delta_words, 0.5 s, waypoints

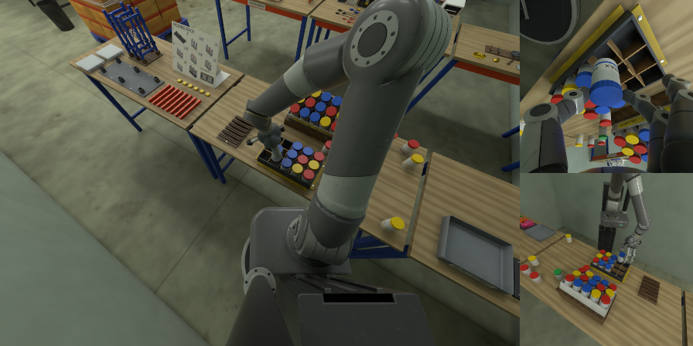R 83 694 482, 33 94 12, -23 -4 97, 47, tips 0 -37 175, 30 95 176, 0 34 177, -30 94 176. Base. Camera 858, 0 89 45, 100 0 0

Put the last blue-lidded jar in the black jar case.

R down 39 close 15t500518495i500501500m500472491r500501500 B500500500
